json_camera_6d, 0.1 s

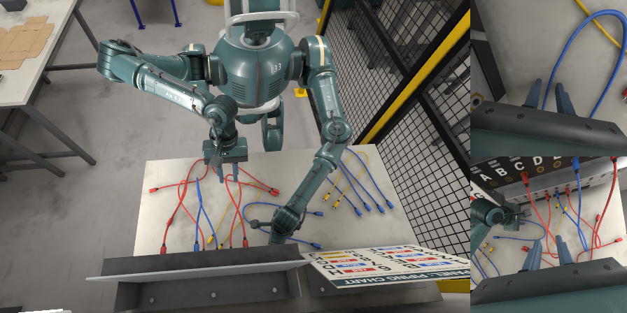R -19 59 653, 6 76 64, -100 8 0, 28. L 141 281 842, -3 50 87, 26 -84 49, 28. Base. Camera 887, -2 -49 -87
{"right": {"position": [-0.019, 0.059, 0.653], "rotation": [0.055, 0.641, -0.766, -0.997, 0.080, -0.005], "gripper": 0.028}, "left": {"position": [0.141, 0.281, 0.842], "rotation": [-0.966, -0.238, 0.099, 0.255, -0.835, 0.487], "gripper": 0.028}, "base": [0.000, 0.000, 0.000]}

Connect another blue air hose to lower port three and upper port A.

{"right": {"position": [-0.019, 0.059, 0.653], "rotation": [0.055, 0.641, -0.766, -0.997, 0.080, -0.005], "gripper": 0.028}, "left": {"position": [0.141, 0.281, 0.844], "rotation": [-0.966, -0.238, 0.099, 0.255, -0.835, 0.487], "gripper": 0.028}, "base": [0.000, 0.000, 0.000]}
